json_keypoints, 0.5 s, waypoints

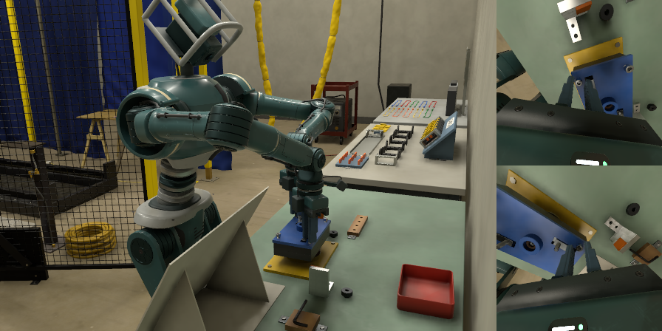R 425 -78 929, 0 0 -100, 73 -69 0, 20. L 338 74 929, 0 0 -100, 86 -51 0, 20. Base. Camera 755 -1127 1434, -41 87 -27, 91 42 -3
{"right": {"points": [424.9, -78.5, 1049.5, 410.1, -64.2, 929.5, 439.5, -91.9, 929.4]}, "left": {"points": [337.7, 74.0, 1048.9, 355.1, 63.5, 928.9, 320.4, 84.2, 928.9]}, "base": [0.0, 0.0, 0.000]}

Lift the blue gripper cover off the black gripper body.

{"right": {"points": [418.0, -133.1, 1103.5, 411.6, -114.0, 983.5, 425.3, -152.0, 983.5]}, "left": {"points": [363.3, 28.1, 1084.3, 376.9, -1.8, 964.2, 350.1, 58.9, 964.4]}, "base": [-0.3, -0.1, 0.000]}
